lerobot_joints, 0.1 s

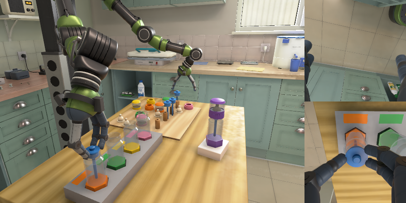R joints 47 38 58 -30 -70 -128, 491 -724 1001, -1 3 -100, 8 100 3, 27, tips 0 -22 145, 12 22 146, -12 22 146. L joints 0 39 36 0 -116 0, 601 220 895, 0 0 -100, -100 0 0, 126, tips 0 75 145, 12 -74 147, -12 -74 147. Torso joints 765. Base. Camera 748 -1087 1262, -26 91 -33, 96 26 -2
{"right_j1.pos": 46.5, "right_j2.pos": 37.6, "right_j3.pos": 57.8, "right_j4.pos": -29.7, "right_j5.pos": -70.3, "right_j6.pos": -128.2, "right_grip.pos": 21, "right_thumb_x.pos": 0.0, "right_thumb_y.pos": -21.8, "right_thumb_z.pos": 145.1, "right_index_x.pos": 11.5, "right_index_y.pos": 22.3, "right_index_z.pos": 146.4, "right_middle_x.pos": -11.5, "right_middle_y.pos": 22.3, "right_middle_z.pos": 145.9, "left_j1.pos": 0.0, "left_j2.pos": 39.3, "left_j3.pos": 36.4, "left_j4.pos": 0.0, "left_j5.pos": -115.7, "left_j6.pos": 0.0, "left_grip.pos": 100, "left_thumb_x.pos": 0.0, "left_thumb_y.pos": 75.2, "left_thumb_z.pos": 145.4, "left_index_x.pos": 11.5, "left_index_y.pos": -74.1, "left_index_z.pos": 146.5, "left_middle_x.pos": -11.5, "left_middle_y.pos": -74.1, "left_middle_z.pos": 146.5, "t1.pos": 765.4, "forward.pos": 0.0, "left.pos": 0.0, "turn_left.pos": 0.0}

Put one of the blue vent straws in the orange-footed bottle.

{"right_j1.pos": 46.5, "right_j2.pos": 37.6, "right_j3.pos": 57.6, "right_j4.pos": -29.8, "right_j5.pos": -70.1, "right_j6.pos": -128.1, "right_grip.pos": 10, "right_thumb_x.pos": 0.0, "right_thumb_y.pos": -17.8, "right_thumb_z.pos": 144.2, "right_index_x.pos": 11.5, "right_index_y.pos": 18.3, "right_index_z.pos": 145.4, "right_middle_x.pos": -11.5, "right_middle_y.pos": 19.3, "right_middle_z.pos": 144.9, "left_j1.pos": 0.0, "left_j2.pos": 39.4, "left_j3.pos": 36.3, "left_j4.pos": 0.0, "left_j5.pos": -115.7, "left_j6.pos": 0.0, "left_grip.pos": 100, "left_thumb_x.pos": 0.0, "left_thumb_y.pos": 75.2, "left_thumb_z.pos": 145.4, "left_index_x.pos": 11.5, "left_index_y.pos": -74.1, "left_index_z.pos": 146.5, "left_middle_x.pos": -11.5, "left_middle_y.pos": -74.1, "left_middle_z.pos": 146.5, "t1.pos": 765.3, "forward.pos": 0.1, "left.pos": 0.0, "turn_left.pos": 0.0}
